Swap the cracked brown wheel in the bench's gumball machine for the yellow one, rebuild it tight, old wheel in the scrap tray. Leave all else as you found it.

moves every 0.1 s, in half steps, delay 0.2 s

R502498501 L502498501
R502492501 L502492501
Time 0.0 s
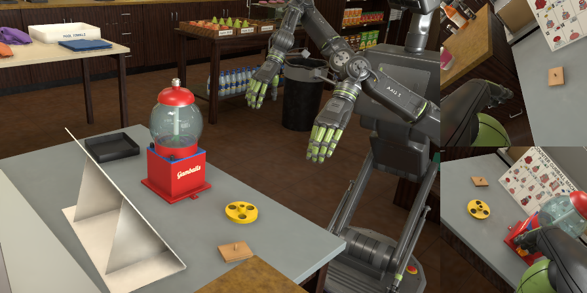C525 R547614589500600500439500420096t515488623i521606624m504606625r487607622l472604602e584542678 L574613492500600499560500580096t515512623i521394624m504394625r487393622l472396602e658596497

R504480499e500484500 L504480501e499482502
R504464499e500466500 L504464501e500466500
R502452501e502458501 L502452499e498456501
R502448501e503460503 L502448499e498454501
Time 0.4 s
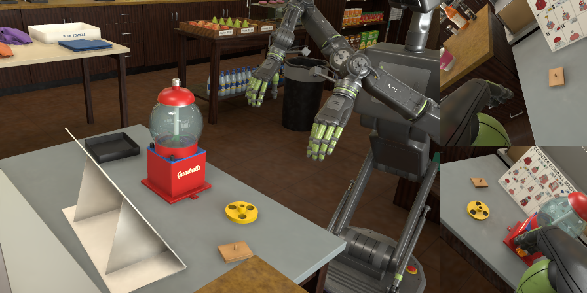C525 R547612589501600500439500420096t515488623i521606624m504606625r487607622l472604602e584541678 L574611492501600499560500580096t515512623i521394624m504394625r487393622l472396602e657595497

R502452501e501462502 L504452501e498456501
R504460501e500462500 L503458503e499460502
R504460501e500462500 L502460501e499462502
R502458501e498462499 L502460501e499462502
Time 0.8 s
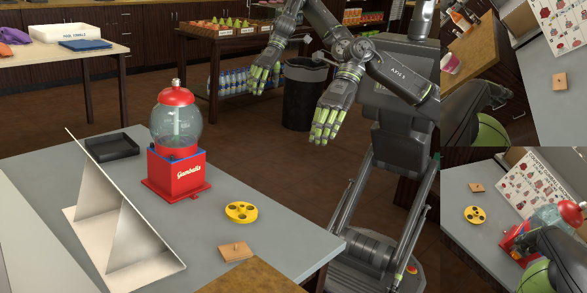C525 R547601589500600500439500420096t515488623i521606624m504606625r487607622l472604602e584531678 L574600492501600499560500580096t515512623i521394624m504394625r487393622l472396602e657585497

R502456499e498460499 L504458501e499460502
R504462499e498460499 L504462501e500462500
R504472501e494462498 L502470499e502468501
Re494478498 Le500482500
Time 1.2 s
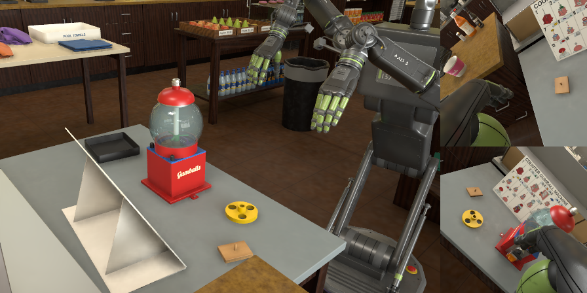C525 R547592588500600500439500420096t515488623i521606624m504606625r487607622l472604602e584523678 L574591492501600499560500580096t515512623i521394624m504394625r487393622l472396602e657576497

hold
hold
hold
hold
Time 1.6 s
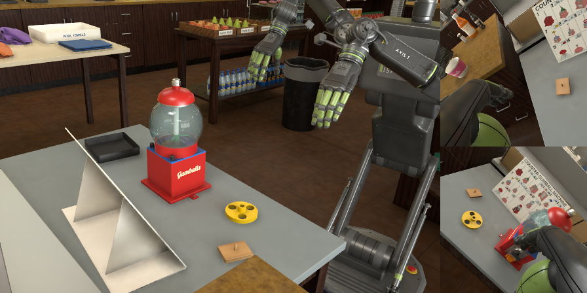C525 R547590588501600500439500420096t515488623i521606624m504606625r487607622l472604602e583517678 L574589492501600499560500580096t515512623i521394624m504394625r487393622l472396602e658572497

L504472501e499474498
L504448501e495448497
L504426501e500424494
L504418501e501408498
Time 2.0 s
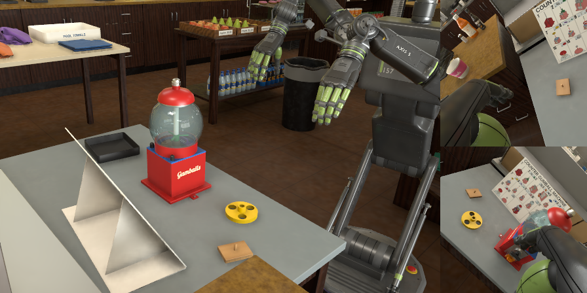C525 R547590589500600500439500420096t515488623i521606624m504606625r487607622l472604602e584517678 L574585492500600499560500580096t515512623i521394624m504394625r487393622l472396602e658570496

L504424501e503426503
L504446501
L502470501
hold
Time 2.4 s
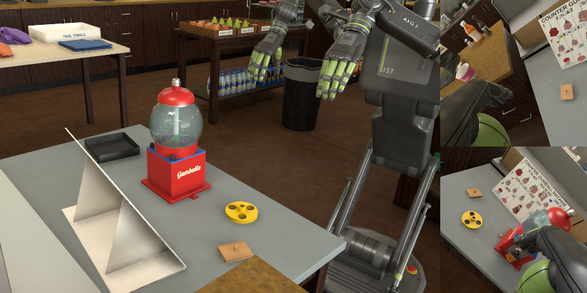C525 R547590589500600500439500420096t515488623i521606624m504606625r487607622l472604602e584517678 L574570492500600499560501580096t515512623i521394624m504394625r487393622l472396602e658553496

L504498499
hold
hold
L504496499
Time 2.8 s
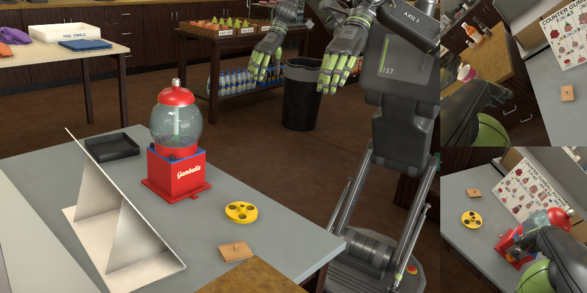C525 R547590589500600500439500420096t515488623i521606624m504606625r487607622l472604602e584517678 L574568492501600499560500580096t515512623i521394624m504394625r487393622l472396602e657551497

L510494494501504502500
L520492489505506503500e521498483
L528492481507508504500e536494474
R504496499 L537490477507512506500e548492467
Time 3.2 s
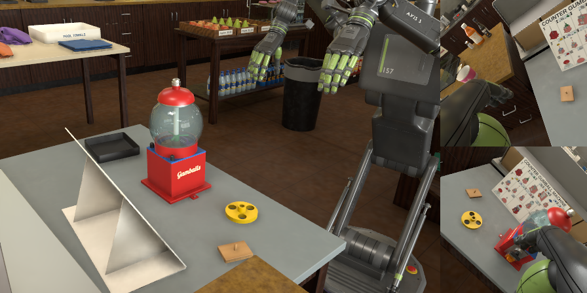C525 R547590589500600500439500420096t515488623i521606624m504606625r487607622l472604602e584517678 L575568492500600500562500579096t515512623i521394624m504394625r487393622l472396602e658551496

L548488476508514508500e562494461
L556486478512516509500e573494460
L565486480514516510500e579496461
L573486484514518510500e590494464
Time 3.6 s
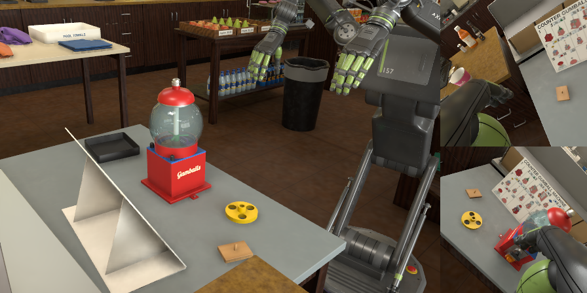C525 R547589589500600500439500420096t515488623i521606624m504606625r487607622l472604602e584517678 L583566487495600506568499573096t515512623i521394624m504394625r487393622l472396602e669550489

L581484491514518510500e600494469
L586486496516518510500e600498475
L588488503517518513500e609502481
L590490512517516513500e608502490
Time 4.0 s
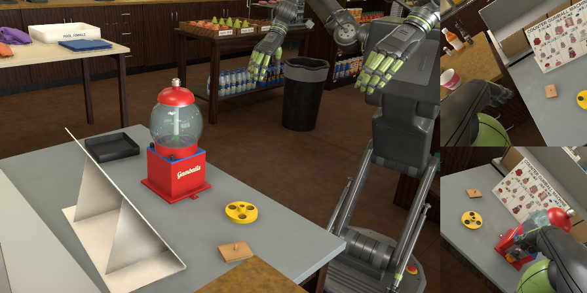C525 R547590588500600500439500420096t515488623i521606624m504606625r487607622l472604602e584518678 L599563484489598518578497563096t515512623i521394624m504394625r487393622l472396602e689549481

L588492518516514510500e600502498
L581490522516512510500e594502505
L574492526516510510500e591504510
L566494526514508510500e579506513
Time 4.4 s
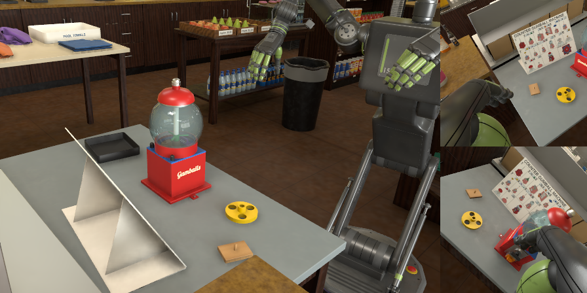C525 R547590588500600500439500420096t515488623i521606624m504606625r487607622l472604602e584518678 L617561487483594531585498553096t515512623i521394624m504394625r487393622l472396602e712550478

L555494525512508509500e567508514
L544496522511506507500e550506513
L531498517509504505500e534502511
L520498510
